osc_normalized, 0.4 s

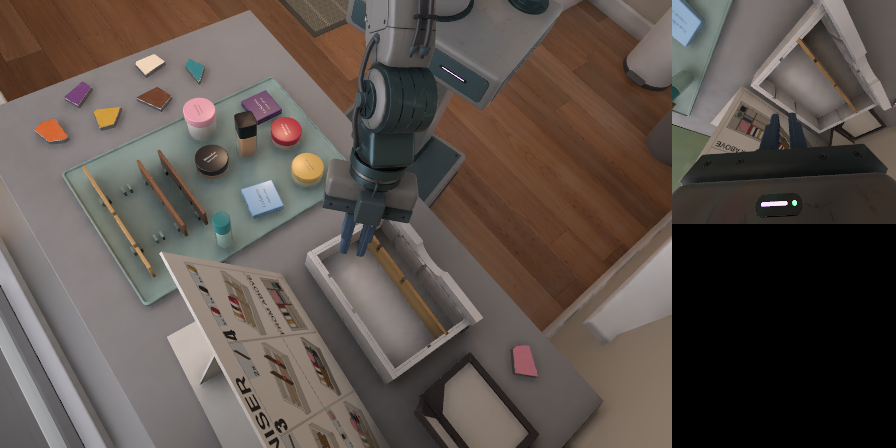R 620 209 131, 31 17 -94, -51 86 -2, 12. Camera 904 291 721, -44 -18 -88, -60 78 14

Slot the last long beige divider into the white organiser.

[0.120, -0.221, 0.067, 0.113, -0.036, -0.426, 0.68]
